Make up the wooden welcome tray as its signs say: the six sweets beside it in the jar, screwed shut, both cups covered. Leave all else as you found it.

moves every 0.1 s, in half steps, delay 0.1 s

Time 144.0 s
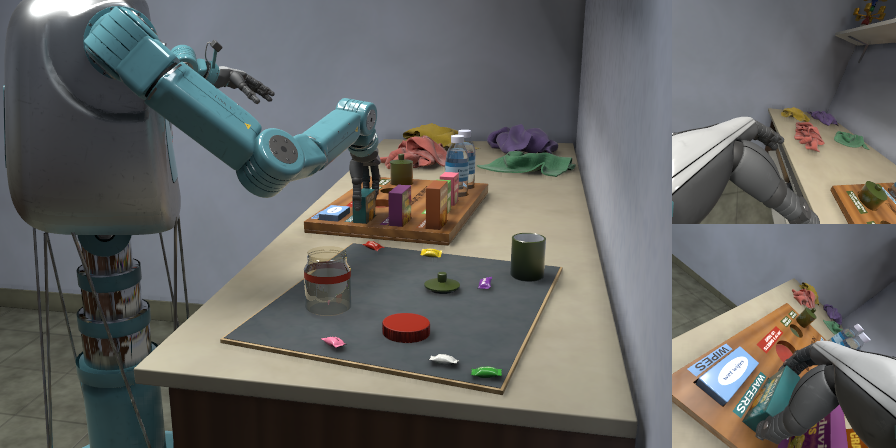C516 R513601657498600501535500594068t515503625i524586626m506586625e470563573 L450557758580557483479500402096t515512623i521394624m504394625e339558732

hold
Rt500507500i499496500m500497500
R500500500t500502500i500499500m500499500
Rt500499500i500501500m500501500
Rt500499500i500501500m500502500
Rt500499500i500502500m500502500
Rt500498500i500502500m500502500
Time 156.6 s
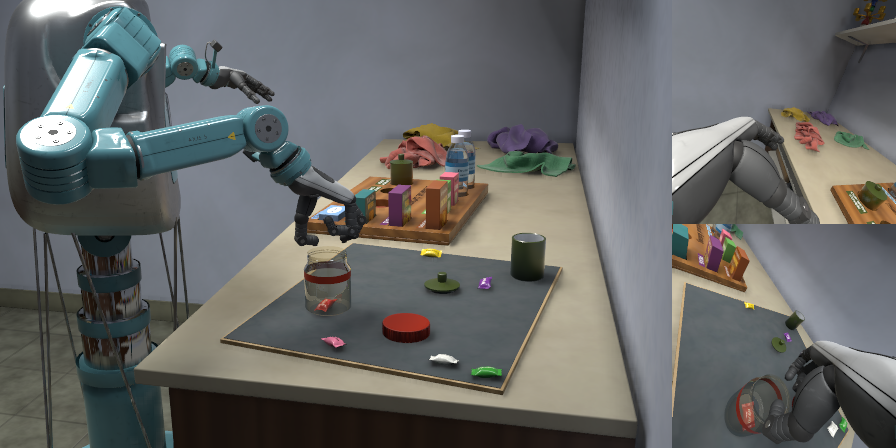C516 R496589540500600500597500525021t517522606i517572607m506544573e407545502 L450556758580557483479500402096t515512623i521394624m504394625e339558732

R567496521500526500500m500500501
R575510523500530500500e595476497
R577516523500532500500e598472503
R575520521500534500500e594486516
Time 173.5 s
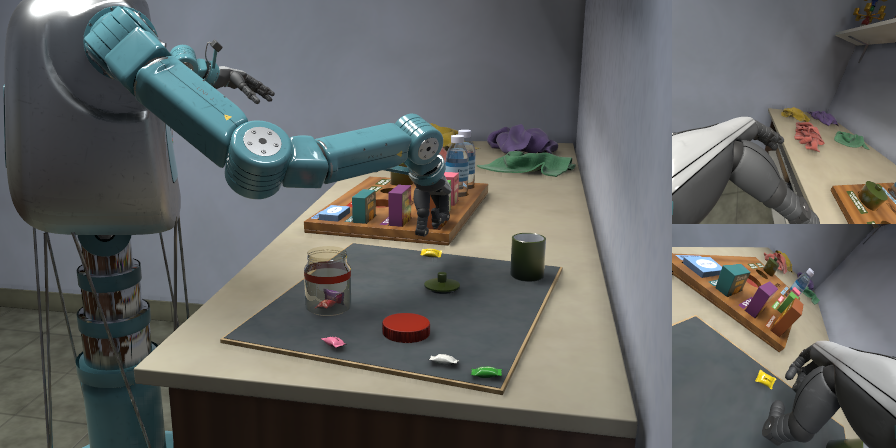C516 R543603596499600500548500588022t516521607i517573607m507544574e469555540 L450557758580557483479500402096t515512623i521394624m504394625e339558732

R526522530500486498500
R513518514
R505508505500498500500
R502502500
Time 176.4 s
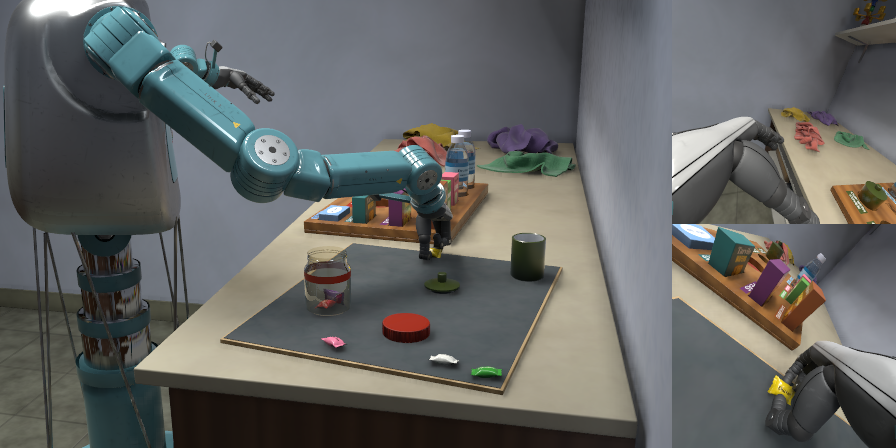C516 R544617603500600500552500585007t518530606i518559608m507544573e470559551 L450557758580557483479500402096t515512623i521394624m504394625e339558732

R500476500t500504499i501496499m500500497
R500454500m500500497
R500434500m500500497
R500432502i500495498m500500497
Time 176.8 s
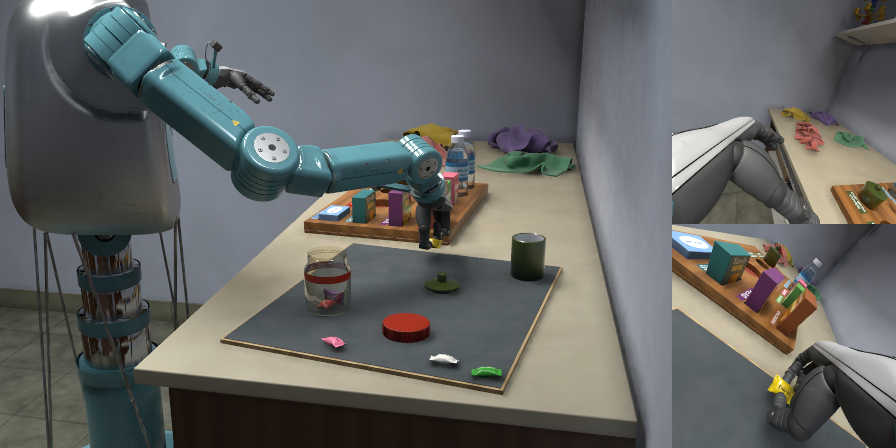C516 R544610603500600500552500585005t518532607i519559608m507544569e470558549 L450557758580557483479500402096t515512623i521394624m504394625e339558732

R500444500
R500466500t499502498m500500497
R500486500
Rm500500497
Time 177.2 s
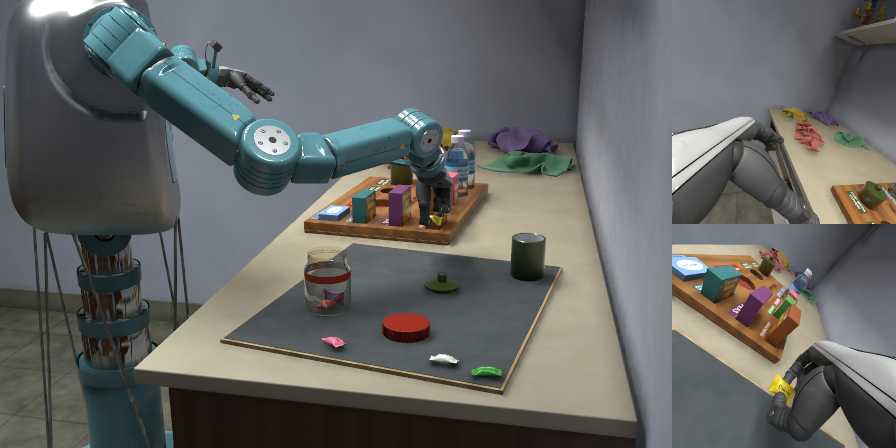C516 R544600603500600500552500585005t518532607i518559608m507544566e472555546 L450557758580557483479500402096t515512623i521394624m504394625e339558732

hold
hold
Rm500501499 B499496500
B497487500
B494475500
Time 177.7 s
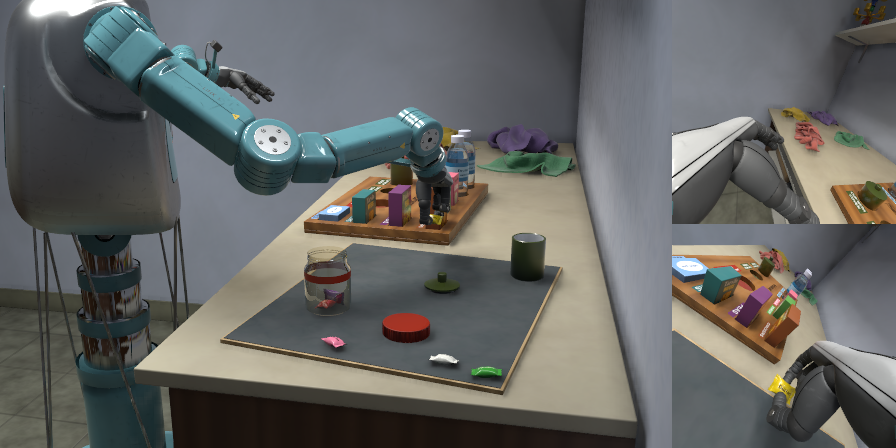C516 R544600603500600499552500585005t518532607i518559608m507544563e472555546 L450557758580557483479500402096t515512623i521394624m504394625e339558731

B492463500
B489453501
B488445501
B487441500
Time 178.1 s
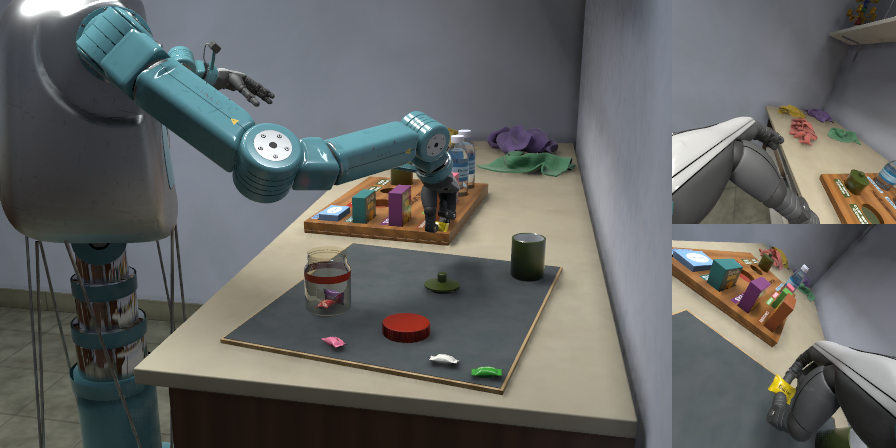C516 R545600588500600499552500585005t518532607i518559608m507545563e473555531 L451557742580557483479500402096t515512623i521394624m504394625e340558716

B486440500
B486441501
B488445501
B489453500
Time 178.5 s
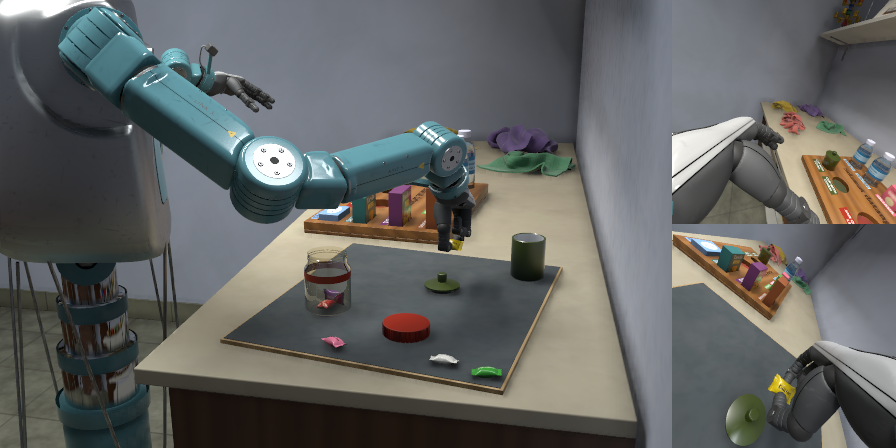C516 R548600561500600500552500585005t518532607i518559608m507545563e476555504 L453556715580557483479500402096t515512623i521394624m504394625e342558689

B491462500
B494473500
B497485500
hold
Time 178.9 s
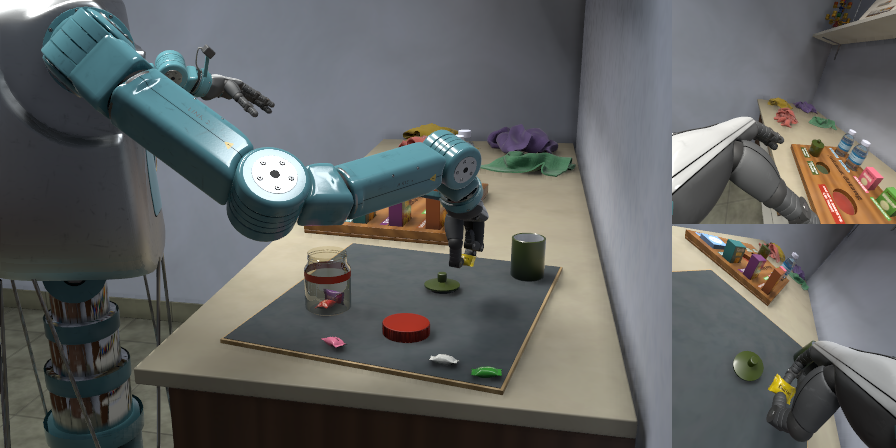C516 R549600543500600500552500586005t518532607i518559608m507545563e477555486 L455556697580557483479500402096t515512623i521394624m504394625e344558671

hold
hold
hold
hold
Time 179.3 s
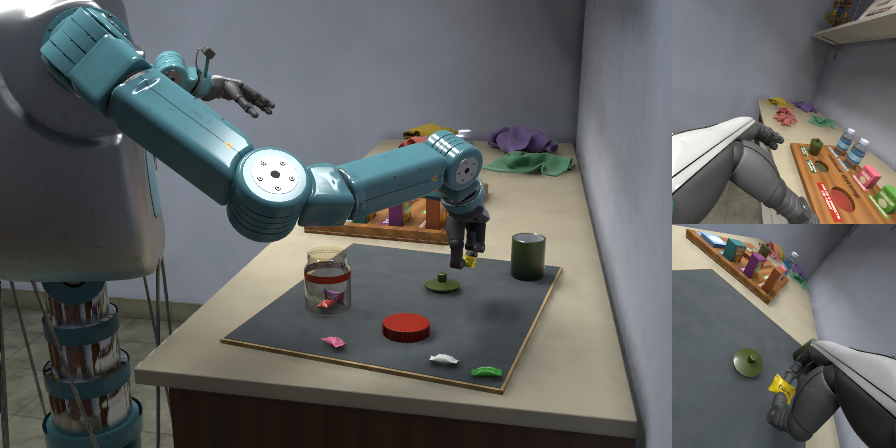C516 R549600542500600500552500585005t518532607i518559608m507545563e478555485 L455557697580557483479500402096t515512623i521394624m504394625e344558670

hold
hold
R490490500500498500500
R475482498500496500500
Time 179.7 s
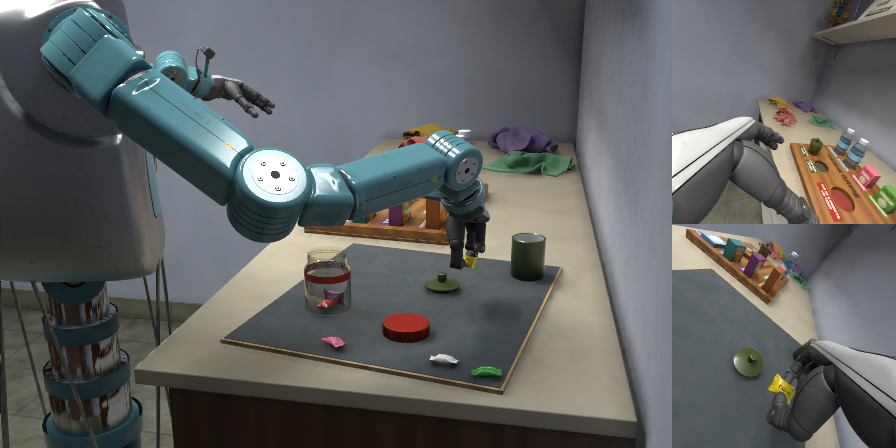C516 R549600542500600500552500586005t518532606i518559608m507545563e478555485 L455557696580557483479500402096t515512623i521394624m504394625e344558670

R451476498500494500500
R431476498500490500500
R414476499500486500500
R406478496500484502500
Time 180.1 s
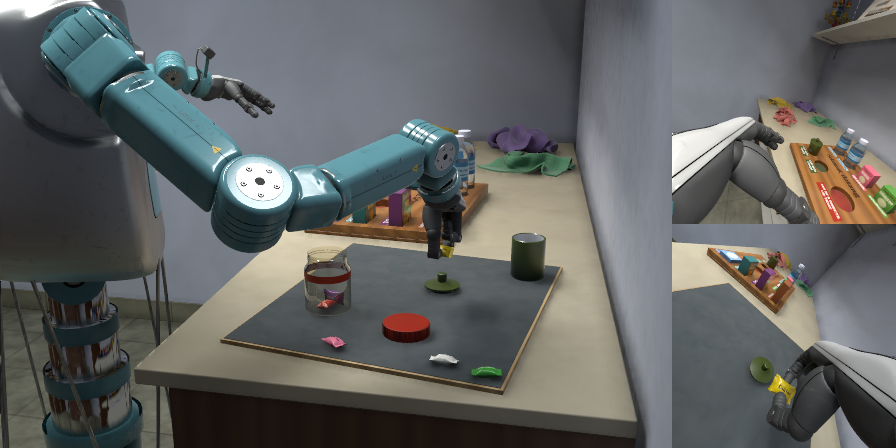C516 R538595542501600500547500588005t518532606i518559608m507545563e474556477 L455557696580557483479500402096t515512623i521394624m504394625e344558670

R402478497500482502500
R400480497500480502500
R400480497500480502500
R402482497500482502500
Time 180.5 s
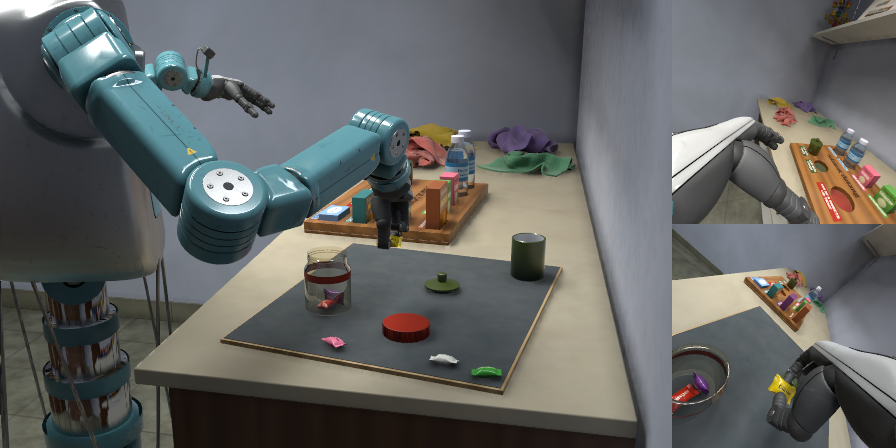C516 R517591541501600500535500594005t518532606i518559608m507545563e466555466 L455557696580557483479500402096t515512623i521394624m504394625e344558670

R408486498500484502500
R418490498500488502500
R439500499500492502500
R461508499500494502500t498501498i501494497
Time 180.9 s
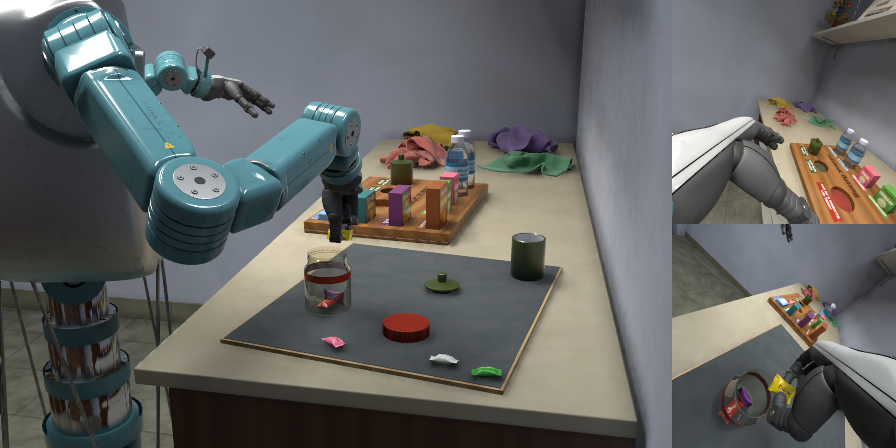C516 R499588541501600500525500597005t518532606i518559608m507545563e459552457 L455557696580557483479500402096t515512623i521394624m504394625e344558670

R482506499
hold
R500500500
hold
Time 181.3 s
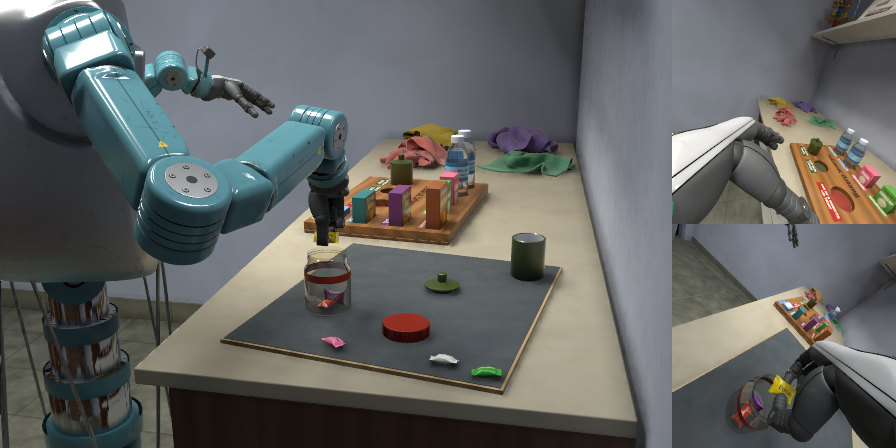C516 R495589540500600500523500597005t517531606i518558608m507545563e457551455 L455557696580557483479500402096t515512623i521394624m504394625e344558670

R500502502
R501508504
R503514504
R502516502
R500516502t500502499i501496498
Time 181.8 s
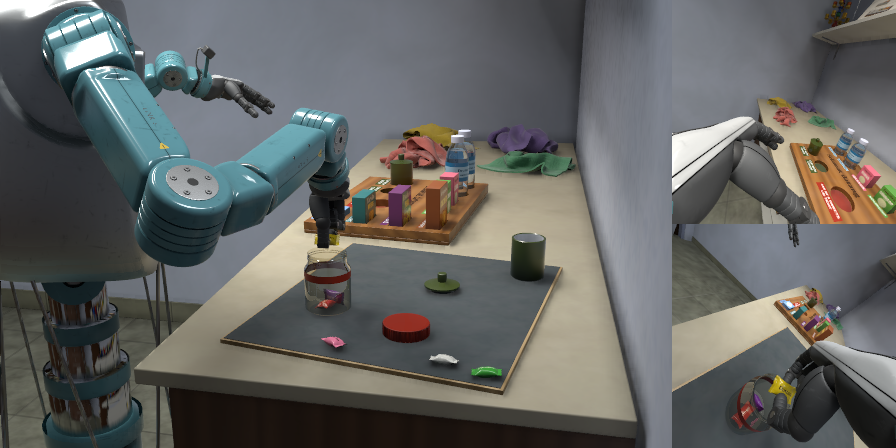C516 R495590541500600500523500597005t517531606i518558608m507545563e457552456 L455557696580557483479500402096t515512623i521394624m504394625e344558670

R500510500t500501500i500499500
R500504500t500499500i500501500
Rt500498500i500501500
Rt500498499i500501499
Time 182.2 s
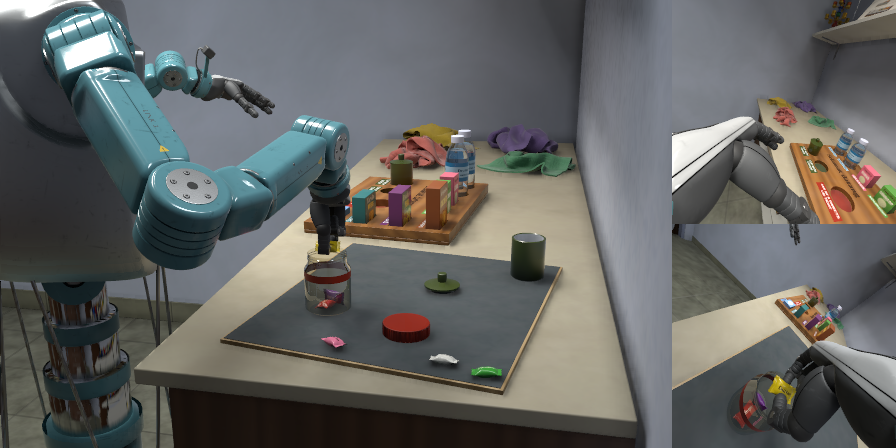C516 R495593541500600500523500597006t517531607i518560608m507545563e457553456 L455557696580557483479500402096t515512623i521394624m504394625e344558670

Rt500497499i500502499
Rt499494500i499507500m500500502
Rt499493500i498510500m500499506
Rt500496500i499508500
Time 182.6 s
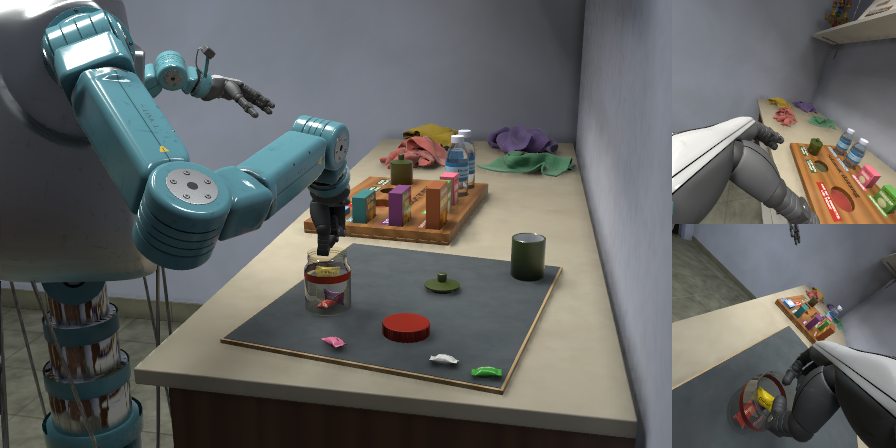C516 R495593541500600500523500597012t517526606i518563607m507545563e457553456 L455557696580557483479500402096t515512623i521394624m504394625e344558670

Rm500500506
R500498500m499500506
R503488495
R510478488t500499500i500502500
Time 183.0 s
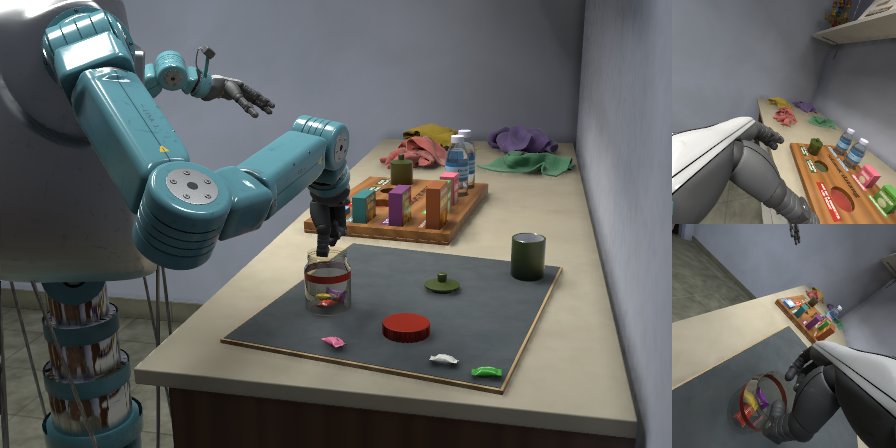C516 R495593541500600500523500597020t517522606i517571607m506544571e457553456 L455557696580557483479500402096t515512623i521394624m504394625e344558670

R527484467500502500500m500500501
R543496446
R559510429500504500500
R565520420500504500500
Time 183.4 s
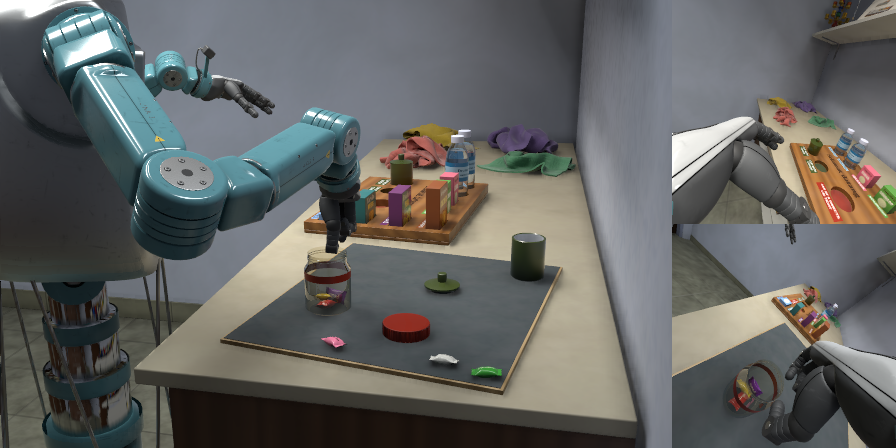C516 R500590535500600500524500597022t517521606i517573607m506544574e456548453 L455557696580557483479500402096t515512623i521394624m504394625e344558670

R568524415500506500500
R568526415500506500500
R568526413500506500500
R568526415
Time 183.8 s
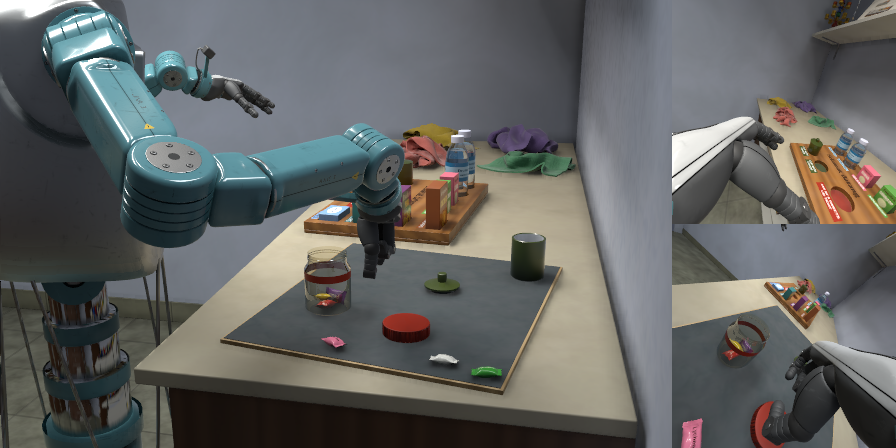C516 R515594517500600500528500596022t517521606i517573607m506544574e455544449 L455557696580557483479500402096t515512623i521394624m504394625e344558670

R568526415498504498500
R567528417498506498500
R563528422
R557530429500504500500
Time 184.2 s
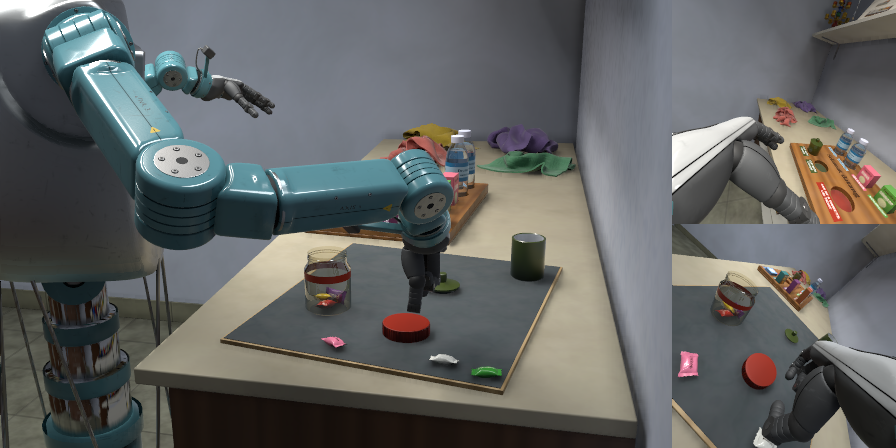C516 R529600499500600500531500595022t517521606i517573607m506544574e458546452 L455557696580557483479500402096t515512623i521394624m504394625e344558670

R542530448
R525526469498502498500
R512516486
hold
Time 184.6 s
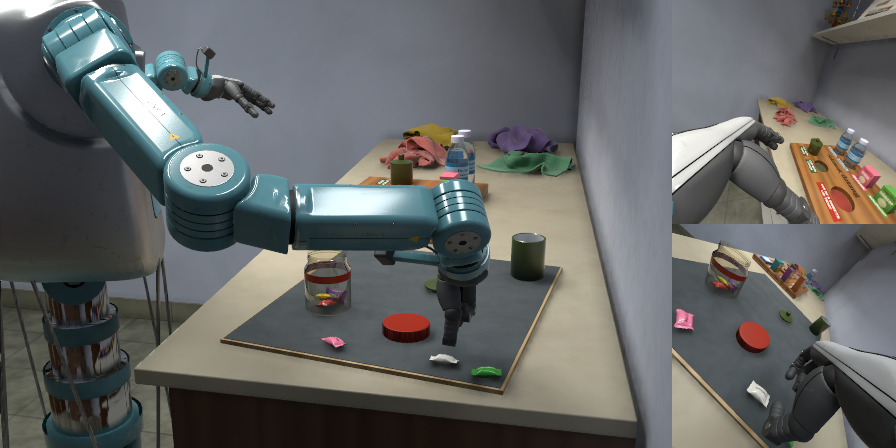C516 R538606488500600501533499595022t517521606i517573607m506544574e464548458 L455557696580557483479500402096t515512623i521394624m504394625e344558670

hold
hold
R493512505500496500500
R486526513500492500500
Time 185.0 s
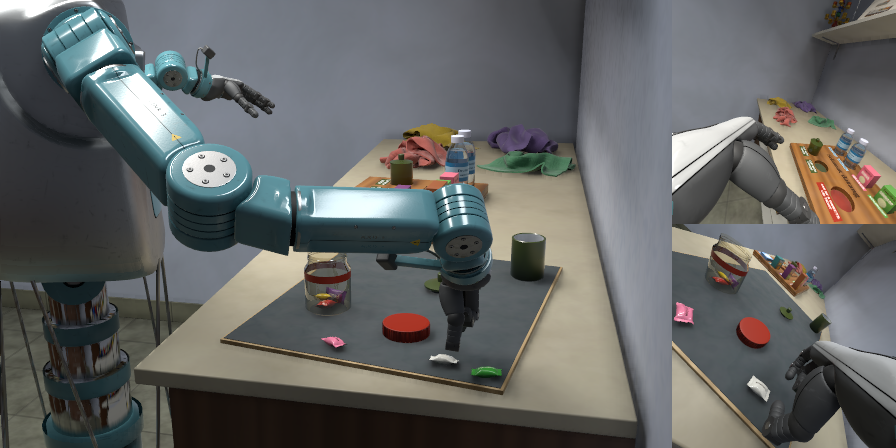C516 R538607487500600500533500595022t517521606i517573607m506544574e464549459 L455557696580557483479500402096t515512623i521394624m504394625e344558670

R482536515500490500500
R484540513500492500500
R491536508
R496528503
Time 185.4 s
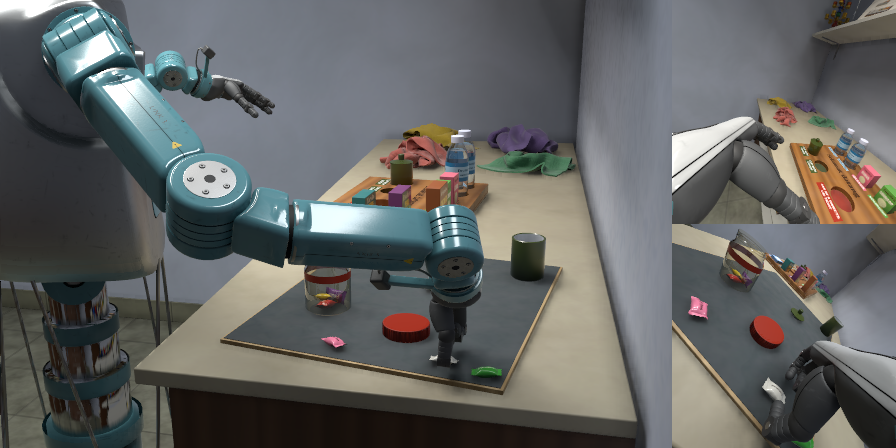C516 R535614490500600500527500596022t517521606i517573607m506544574e463552460 L455557696580557483479500402096t515512623i521394624m504394625e344558670

hold
R500504500
hold
Rt500505500i500495500
hold
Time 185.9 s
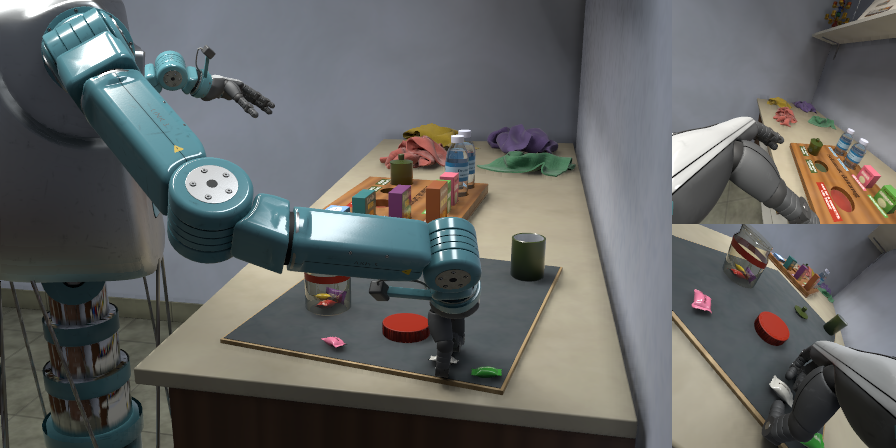C516 R535617490500600500527500596022t517521606i517572607m506544574e463553462 L455557696580557483479500402096t515512623i521394624m504394625e344558670

Ri500495500
Ri501495500
Ri501495500
Rt501502500i501495500
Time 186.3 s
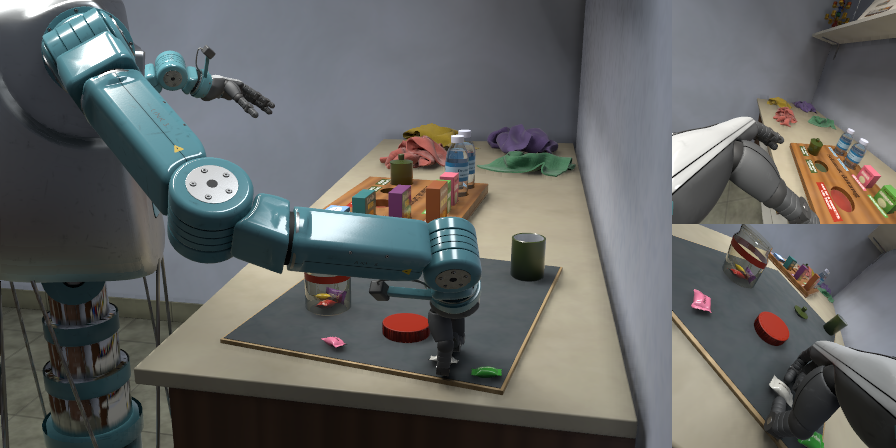C516 R535617490500600500527500596013t517526606i518566608m506544574e463553462 L455557696580557483479500402096t515512623i521394624m504394625e344558670

Rt501503500i500495500
Rt500504500i500495500
Rt500504500i500495500
Rt500500499i500499499
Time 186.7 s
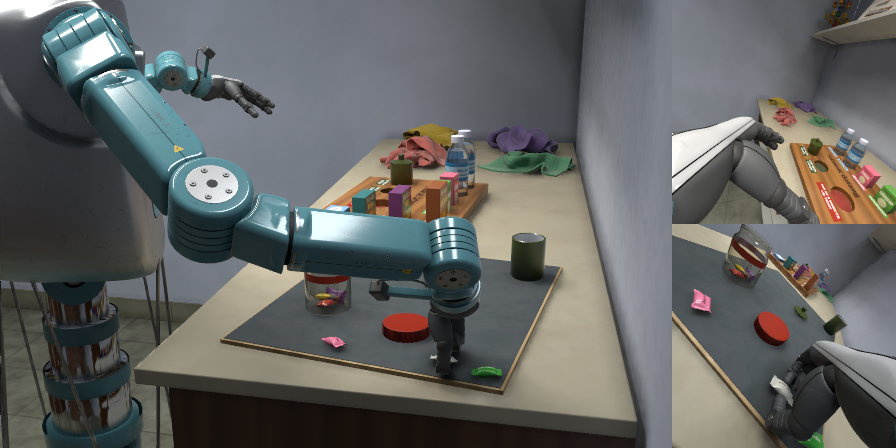C516 R535617490500600500527500596008t517529606i518561608m506544574e463553462 L455557696580557483479500402096t515512623i521394624m504394625e344558670

Rt501502499i501497498m500500498
Ri501496497m500500497
R500496500t500504499i501495498m500500497
R500486500m500500497
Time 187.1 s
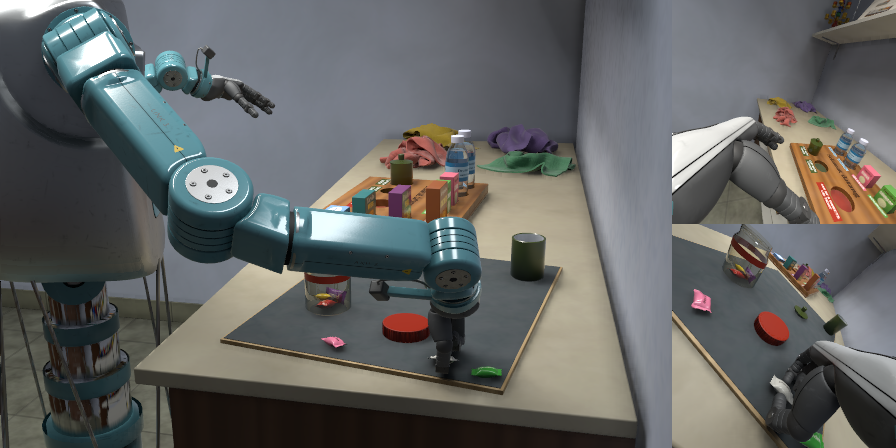C516 R535617490500600500527500596007t518530606i518560608m506544572e463553462 L455557696580557483479500402096t515512623i521394624m504394625e344558670

R500478500t500503499i501495499m500500497
R500474500t500503499m500500497
R500478500i501495498m500500497
R500488500m500500497
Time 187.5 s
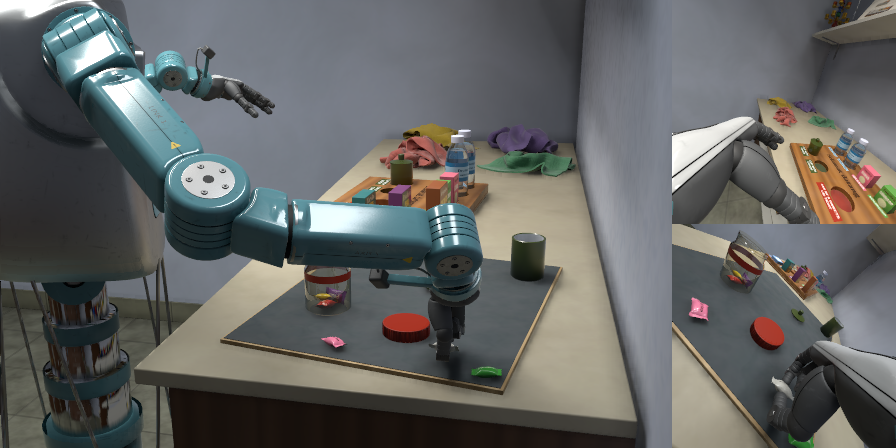C516 R535612490500600500527500596004t518532606i519560609m506544568e463552460 L455557696580557483479500402096t515512623i521394624m504394625e344558670

hold
Rm500500497
hold
R495496505
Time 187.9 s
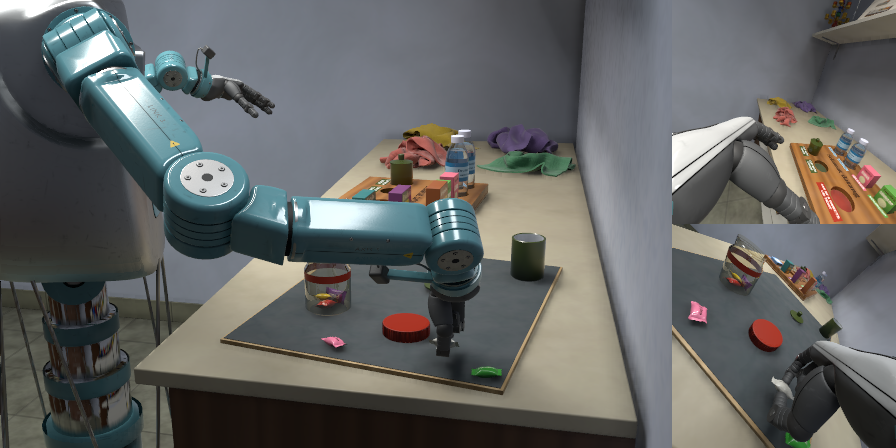C516 R535611490500600500527500596004t518533606i519560609m506544564e463551459 L455557696580557483479500402096t515512623i521394624m504394625e344558670

R487490517500498500500m500501499
R473482531
R460472550
R450464564
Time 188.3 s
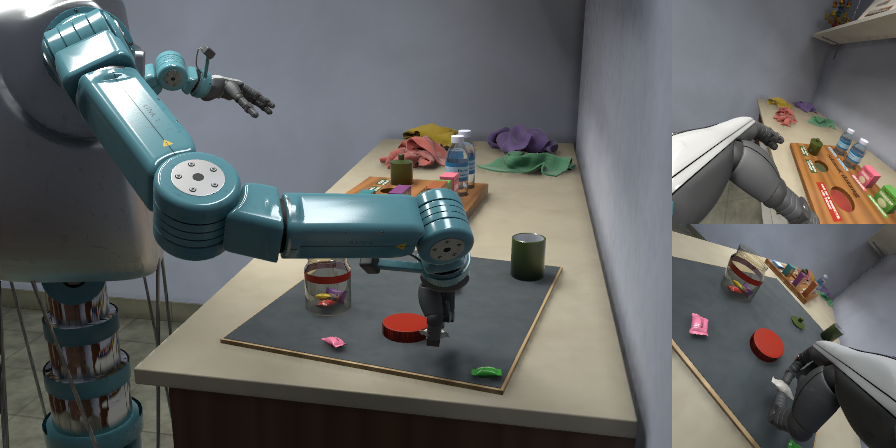C516 R531609495500600500526500597005t518533606i519560609m506545563e460551457 L455557696580557483479500402096t515512623i521394624m504394625e344558670

R443460571e478478469
R442458573500498502500
R440456576
R439456578
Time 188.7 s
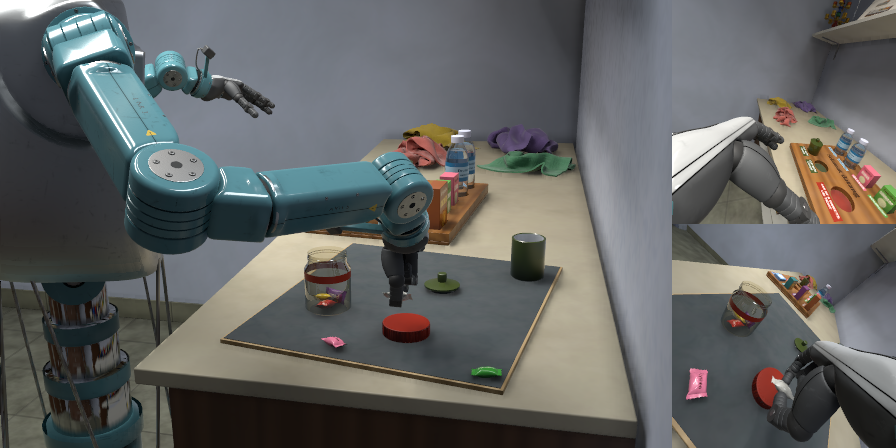C516 R519600510500600499525500597005t518533606i519560609m506545563e455547451 L455557696580557483479500402096t515512623i521394624m504394625e344558670

R439458578502498500500
R440458576
R440458576
R442464575500498502500
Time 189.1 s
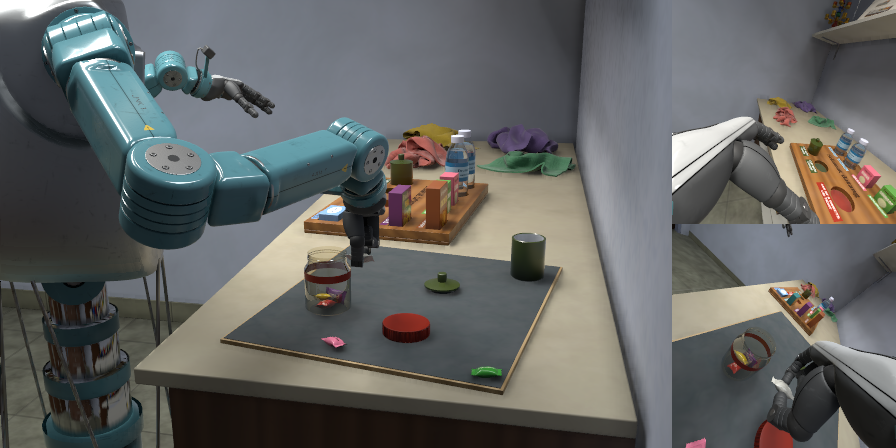C516 R506591526501600500525500597005t518533606i519560609m506545563e455545449 L455557696580557483479500402096t515512623i521394624m504394625e344558670

R445474571
R457492554
R473510533
R487518517
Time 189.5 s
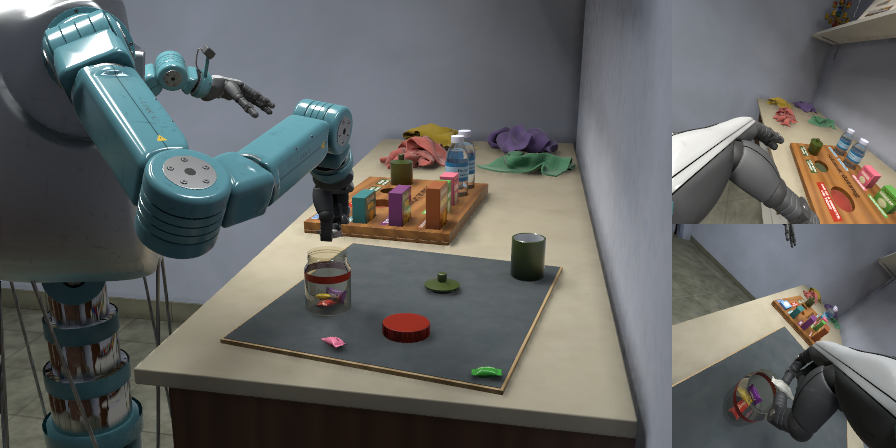C516 R496587539500600500524500597005t518533606i519560609m506545563e457549454 L455557696580557483479500402096t515512623i521394624m504394625e344558670

R495510507502498500500
hold
hold
R502508498
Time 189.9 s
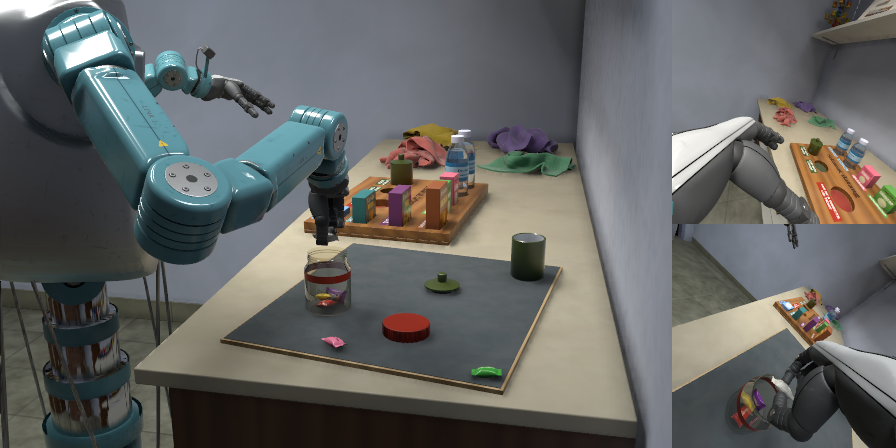C516 R495589541500600500523500597005t518533606i519560609m506545563e457551455 L455557696580557483479500402096t515512623i521394624m504394625e344558670

R502514500i500494496
R500518500
R500516500t500501500i501495498
R500510500t500501500i501498500
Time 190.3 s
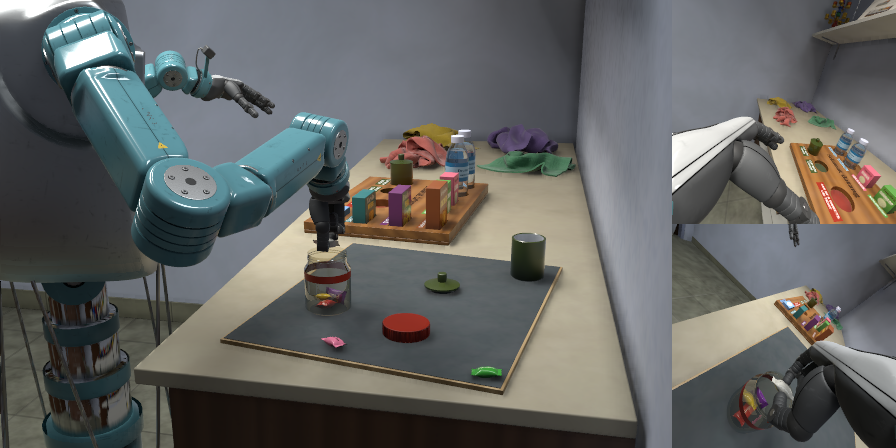C516 R495592540500600500523500597005t518533606i518560608m506545563e456552455 L455557696580557483479500402096t515512623i521394624m504394625e344558670

Rt500499500i501500500
Ri500501500
R500500500t500498500i500502499
Rt500497500i500502499
